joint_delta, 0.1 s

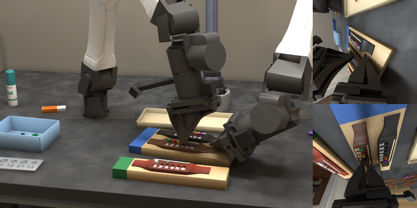R joints 41 11 110 46 82 -28, 306 -83 40, 8 24 -97, -94 35 1, 6. L joints 31 30 109 25 35 20, 293 -15 26, -29 -78 -55, 19 52 -83, 0. Camera 1317 -111 477, -94 -2 -34, -2 100 -1

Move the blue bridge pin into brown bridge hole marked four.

R500500501499501500515
